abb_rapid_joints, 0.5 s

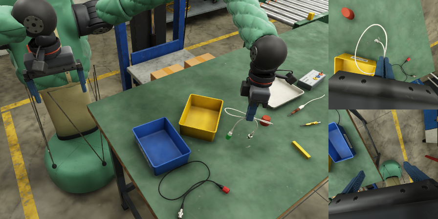R joints 110 28 -86 109 -69 96 -97, 640 31 259, 0 0 -100, 0 -100 0, 110. L joints -46 127 38 84 118 -74 72, 847 540 157, 7 -5 -100, 82 -57 8, 2. Torso joints 533. Camera 1246 75 680, -68 30 -67, 40 92 0
T_ROB_R: MoveAbsJ [110.3,27.5,-86.4,109.0,-69.0,96.0,-96.9], vmax, fine, tool0;
T_ROB_R: g_MoveTo 110.0;
T_ROB_L: MoveAbsJ [-46.1,127.2,37.9,84.2,117.7,-74.2,71.8], vmax, fine, tool0;
T_ROB_L: g_MoveTo 2.0;
Set_torso [533.1];

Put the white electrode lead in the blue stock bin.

T_ROB_L: MoveAbsJ [-43.3,124.7,43.0,90.9,120.3,-73.5,58.9], vmax, fine, tool0;
T_ROB_L: g_MoveTo 0.1;
